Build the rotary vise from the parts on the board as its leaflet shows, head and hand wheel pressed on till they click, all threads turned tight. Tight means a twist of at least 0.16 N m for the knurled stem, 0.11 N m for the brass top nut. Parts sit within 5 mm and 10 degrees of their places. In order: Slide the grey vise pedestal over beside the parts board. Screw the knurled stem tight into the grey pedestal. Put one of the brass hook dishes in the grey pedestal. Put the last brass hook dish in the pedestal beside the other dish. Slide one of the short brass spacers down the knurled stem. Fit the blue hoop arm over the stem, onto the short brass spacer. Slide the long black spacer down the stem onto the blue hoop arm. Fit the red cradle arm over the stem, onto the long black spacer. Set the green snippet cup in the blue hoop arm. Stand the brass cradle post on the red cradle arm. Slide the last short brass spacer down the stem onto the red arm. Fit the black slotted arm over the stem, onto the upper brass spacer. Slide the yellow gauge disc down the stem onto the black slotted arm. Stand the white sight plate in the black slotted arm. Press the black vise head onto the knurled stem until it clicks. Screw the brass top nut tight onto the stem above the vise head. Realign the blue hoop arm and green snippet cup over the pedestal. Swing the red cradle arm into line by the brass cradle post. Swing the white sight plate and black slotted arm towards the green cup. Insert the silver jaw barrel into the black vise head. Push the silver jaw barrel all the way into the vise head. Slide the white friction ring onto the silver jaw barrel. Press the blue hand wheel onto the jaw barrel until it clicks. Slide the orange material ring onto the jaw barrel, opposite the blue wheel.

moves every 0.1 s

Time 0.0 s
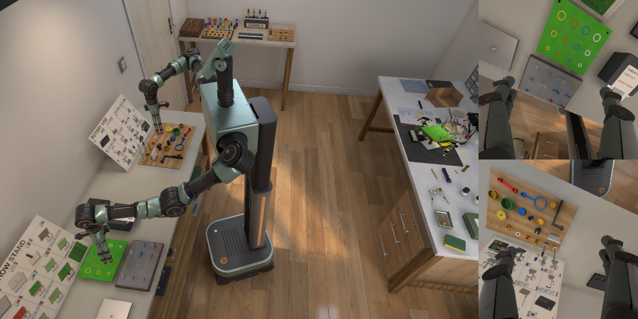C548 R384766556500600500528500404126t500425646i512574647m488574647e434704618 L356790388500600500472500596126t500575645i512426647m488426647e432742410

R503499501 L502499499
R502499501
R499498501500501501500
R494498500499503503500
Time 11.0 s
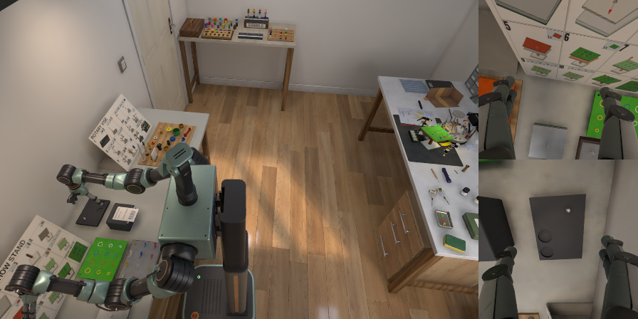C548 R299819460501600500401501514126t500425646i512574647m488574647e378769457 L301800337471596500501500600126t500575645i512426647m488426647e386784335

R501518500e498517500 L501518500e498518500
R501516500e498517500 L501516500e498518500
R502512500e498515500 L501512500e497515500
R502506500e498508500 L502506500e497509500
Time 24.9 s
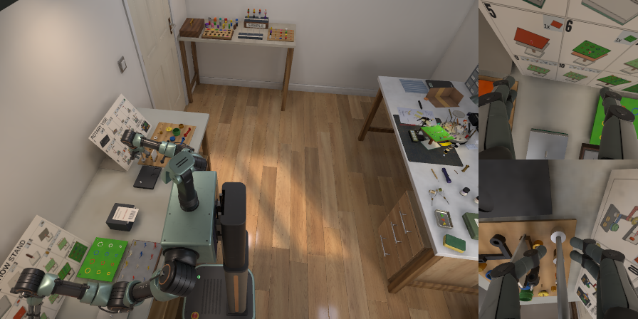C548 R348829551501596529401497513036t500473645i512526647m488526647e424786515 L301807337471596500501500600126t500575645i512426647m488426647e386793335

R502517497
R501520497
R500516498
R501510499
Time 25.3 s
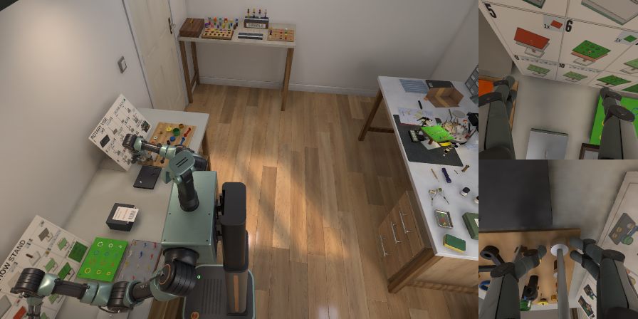C548 R348837551501596529401497513036t500473645i512526646m488526647e424789513 L301807337471596500501500600126t500575645i512426647m488426647e386793335

hold
hold
Ri500501501
Rt500504500i500497501m500496500
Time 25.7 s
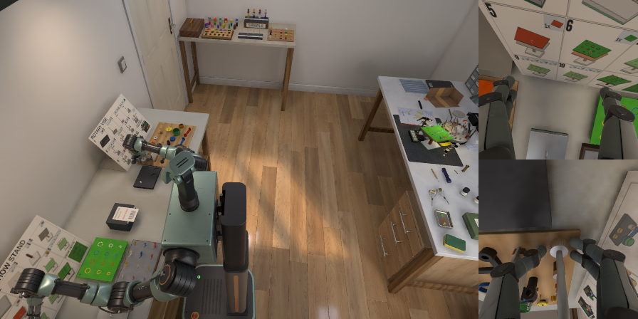C548 R348837551501596530401497513035t500473645i512525646m488526647e424789513 L301807337471596500501500600126t500575645i512426647m488426647e386793336

R502500499t500511500i500490501m500489500
R502498499t500503499i500499500m500497499
R503498499t500509497i500491498m500492498
Rt500515494i500487496m500489496
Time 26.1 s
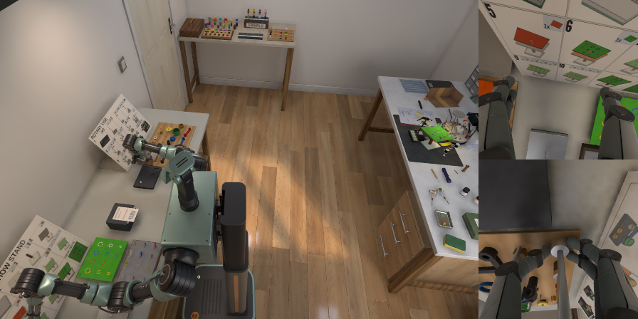C548 R348837551501596529401497513021t500481644i512520646m488519646e424789513 L301807337471596500501500600126t500575645i512426647m488426647e386793336

Rt500519492i500485495m500485495
Rt500511496i500491497m500491497
Rt500511496i500490497m500490497
R501496499
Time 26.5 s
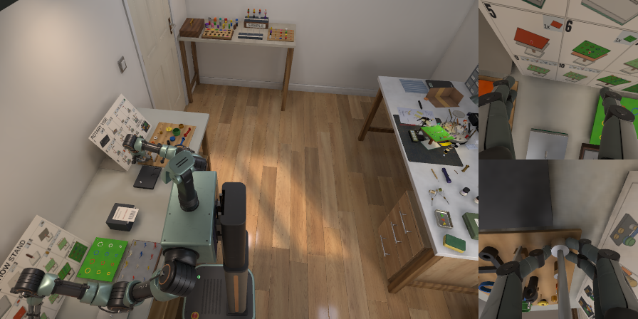C548 R348837551501596529401497513019t500482644i512519646m488518646e424789513 L301807337471596500501500600126t500575645i512426647m488426647e386793335

R501488499
R502479496
R510476483
R519478468t500513496i500489497m500490497
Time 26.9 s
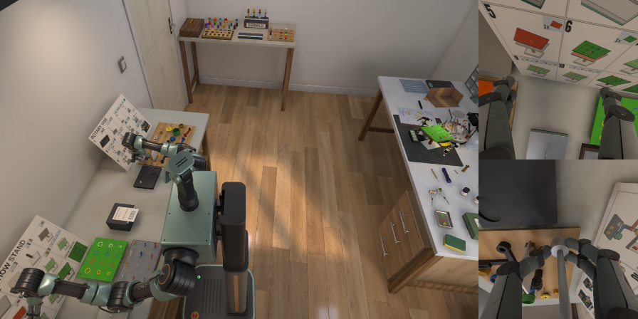C548 R350830546501596530401497513019t500482644i512519646m488518646e426787515 L301807337471596500501500600126t500575645i512426647m488426647e386793335

R524483459t500515494i500488496m500488496
R525488456t500517493i500486495m500486495
R521493465t500518492i500485494
R515495475t500519492i500484494m500484494
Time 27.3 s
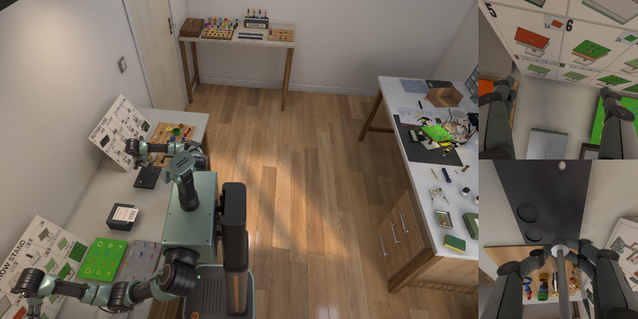C548 R359826530501595530401497513018t500483644i512519646m488518646e436785519 L301807337471596500501500600126t500575645i512426647m488426647e386793335

R507497487
R503498495
hold
hold
hold
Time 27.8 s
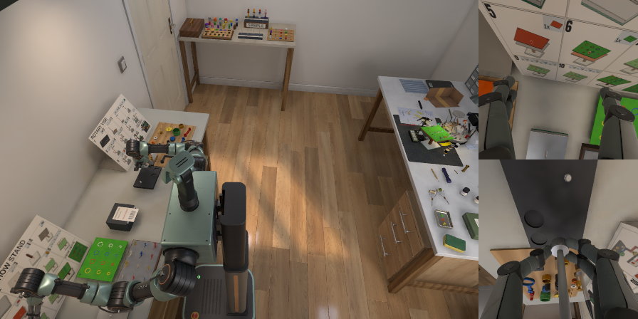C548 R360825528501596529401497513018t500483644i512519646m488517646e437785520 L301807337471596500501500600126t500575645i512426647m488426647e386793336

R501495499e499498499 L501496499e499496500
R501490499e499493499 L501491499e499490500
R501483499e499487499 L501484499e500484500
R502478499e499482499 L502479499e499480500
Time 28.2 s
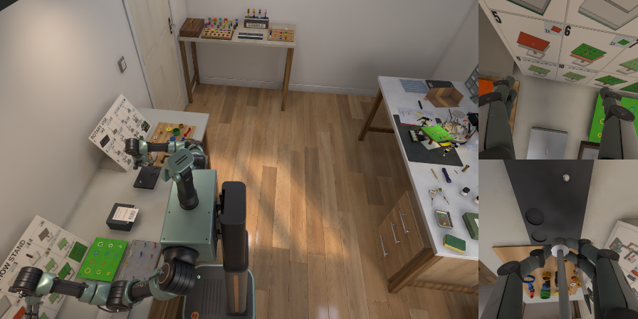C548 R360822528501596529401497513018t500483644i512519646m488517646e437781520 L301803337471596500501500600126t500575645i512426647m488426647e386789336

R502474499e498479500 L502475498e498477500
R502473499e498479500 L501474498e498476500
R501474499e498479499 L501475499e498476500
R501477499e499481499 L501478499e499478500
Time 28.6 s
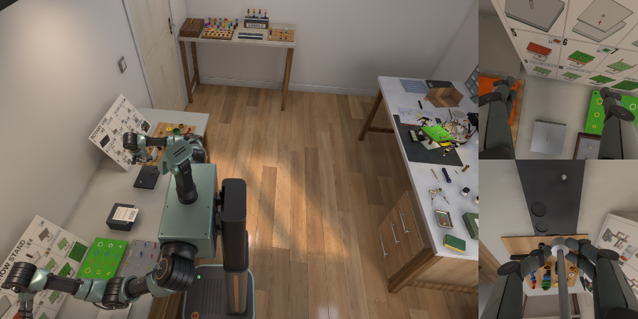C548 R360811528501596529401497513018t500483644i512519646m488517646e437771520 L301792337471596500501500600126t500575645i512426647m488426647e385779335

R501478499e499482499 L501479499e499479500
R501479499e499482498 L501480499e499479500
R502478499e499481498 L501479499e500478500
R502477499e499480499 L502478499e499478500
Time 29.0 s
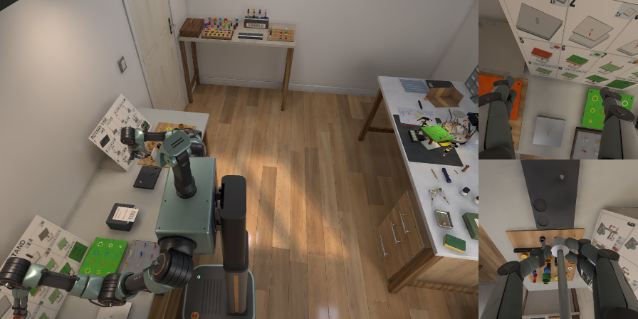C548 R360802528501596529401497513018t500483644i512519646m488517646e437762520 L301784337471596500501500600126t500575645i512426647m488426647e385770335

R502475499e498480499 L502477499e499478500
R501477499e498481499 L501478499e499478500
R501479499e499482498 L501479499e499478500
R501479499e499482498 L501479499e500478500
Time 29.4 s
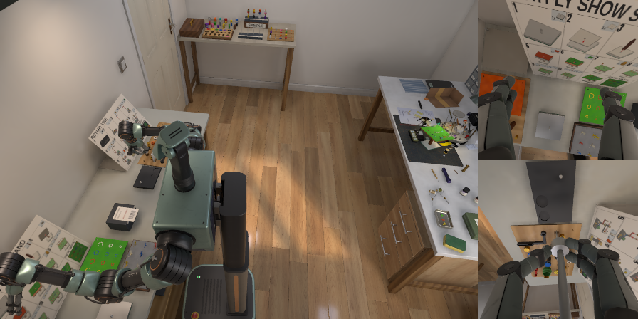C548 R360793528501596529401497513018t500483644i512519646m488517646e437753520 L301774337471596500501500600126t500575645i512426647m488426647e385761336

R502476499e499480499 L501478499e499478500
R502477499e499481499 L502479498e499478500
R502479499e499483498 L502480498e500479500
R502483499e499485496 L501484498e501481500
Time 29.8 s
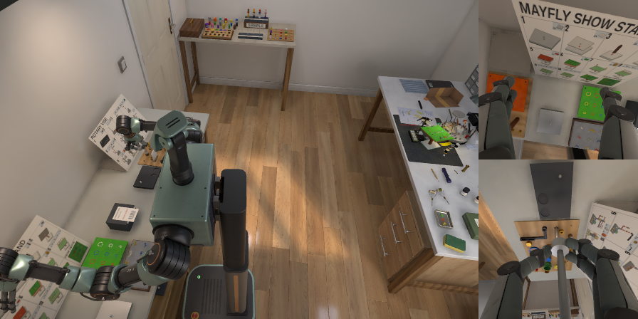C548 R360784528501596529401497513018t500483644i512519646m488517646e437744520 L301765337471596500501500600126t500575645i512426647m488426647e385752335

R501489499e499490496 L501490499e501486500
hold
hold
hold
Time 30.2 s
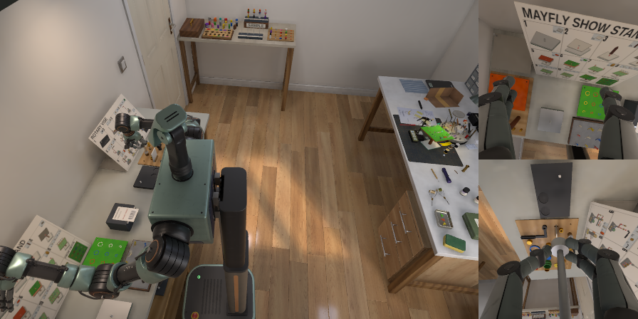C548 R360782528501596529401497513018t500483644i512519646m488517646e437741520 L301763337471596500501500600126t500575645i512426647m488426647e386749335

hold
hold
R502500497500494500500
R501504495500488500500
